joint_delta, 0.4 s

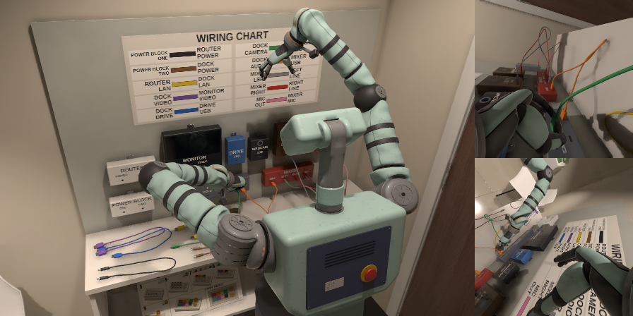R joints 141 44 -68 49 144 -117 -1, 535 -82 606, 44 -29 -85, 27 94 -19, 81, tips 13 -10 103, 18 89 104, 3 90 105. L joints 102 55 -103 102 55 -15 11, 587 48 138, 58 -7 -81, -5 99 -12, 6, tips 14 -26 91, 15 -50 92, 5 -38 52. Torso joints 204. Base. Camera -505 451 921, 82 -31 -48, -35 -94 1

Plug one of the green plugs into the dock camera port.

Rt500500500i500500500 L533451415438540571458494t502488494i503511493m500500501 B500500500
